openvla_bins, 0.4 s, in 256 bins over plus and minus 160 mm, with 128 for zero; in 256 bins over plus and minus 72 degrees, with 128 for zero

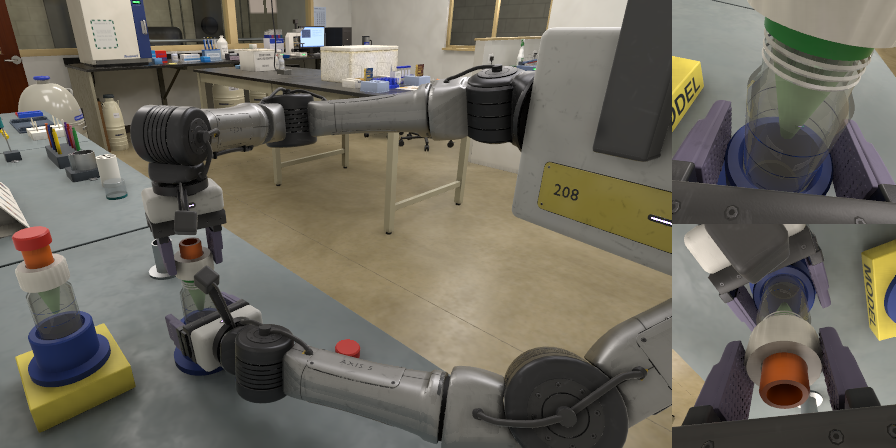R -204 46 618, 1 91 41, -86 22 -46, 53. L -206 141 665, -68 -18 71, 73 -29 62, 76. Base. Camera 467, -1 -91 -41

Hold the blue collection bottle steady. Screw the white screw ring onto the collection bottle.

128 135 131 128 128 128 131 128 128 128 128 128 128 178 128 128 128
